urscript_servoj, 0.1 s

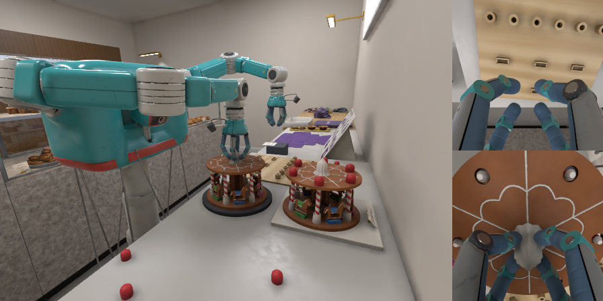R joints 89 3 -73 76 86 -91 -15, 364 108 1005, -2 -2 -100, -25 97 -1, 22, tips 0 -17 122, 18 0 123, 0 18 122, -17 0 122. L joints 98 95 -108 104 -74 73 -22, 403 480 1058, -1 -1 -100, 72 -70 0, 26, tips 0 19 123, 20 0 123, 0 -20 123, -19 0 123. Torso joints 517. Base. Camera 671 -536 1224, -45 85 -27, 89 45 -5
servoj([1.5570, 0.0483, -1.2698, 1.3287, 1.4950, -1.5833, -0.2611]) # right
rq_move(210) # right
set_thumb([0.000, -0.017, 0.122]) # right
set_index([0.018, 0.000, 0.123]) # right
set_middle([0.000, 0.018, 0.122]) # right
set_ring([-0.017, 0.000, 0.122]) # right
servoj([1.7188, 1.6579, -1.8798, 1.8119, -1.2918, 1.2793, -0.3859]) # left
rq_move(203) # left
set_thumb([0.000, 0.019, 0.123]) # left
set_index([0.020, 0.000, 0.123]) # left
set_middle([0.000, -0.020, 0.123]) # left
set_ring([-0.019, 0.000, 0.123]) # left
set_torso([0.517])
set_base([0.000, 0.000, 0.0000])

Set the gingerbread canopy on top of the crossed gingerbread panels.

servoj([1.5541, 0.0481, -1.2720, 1.3303, 1.4917, -1.5807, -0.2599]) # right
rq_move(240) # right
set_thumb([0.000, -0.010, 0.119]) # right
set_index([0.006, 0.000, 0.117]) # right
set_middle([-0.001, 0.005, 0.117]) # right
set_ring([-0.006, 0.001, 0.117]) # right
set_ring([-0.020, 0.000, 0.122]) # left
